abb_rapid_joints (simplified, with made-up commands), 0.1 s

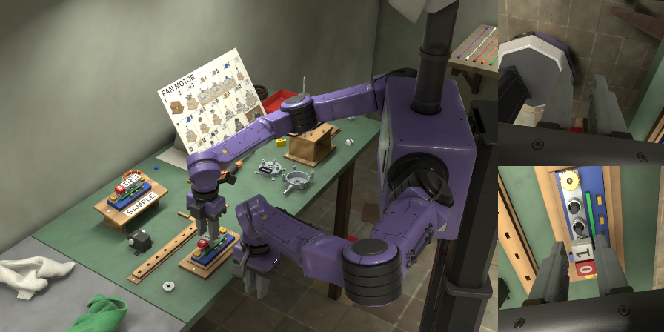R joints 75 -2 98 54 39 106 138, 561 52 896, 0 0 -100, -90 44 0, 30. L joints 123 71 45 127 -64 -87 -39, 398 281 941, 0 0 -100, 90 -44 0, 22. Torso joints 785. Base. Camera 256 1236 1916, 13 -82 -55, -99 -15 -1
T_ROB_R: MoveAbsJ [74.6,-1.9,97.6,54.4,39.3,106.1,137.9], v10, fine, tool0;
T_ROB_R: g_MoveTo 29.6;
T_ROB_L: MoveAbsJ [123.5,71.4,44.7,127.2,-64.5,-87.0,-38.8], v10, fine, tool0;
T_ROB_L: g_MoveTo 21.5;
Set_torso [785.3];
Set_base [0.0,0.0,0.0];

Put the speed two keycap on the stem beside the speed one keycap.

T_ROB_R: MoveAbsJ [77.9,3.2,98.0,62.4,40.1,110.7,138.8], v400, fine, tool0;
T_ROB_L: MoveAbsJ [123.5,71.3,44.7,127.3,-64.5,-87.0,-38.7], v10, fine, tool0;
Set_base [0.3,0.0,0.0];
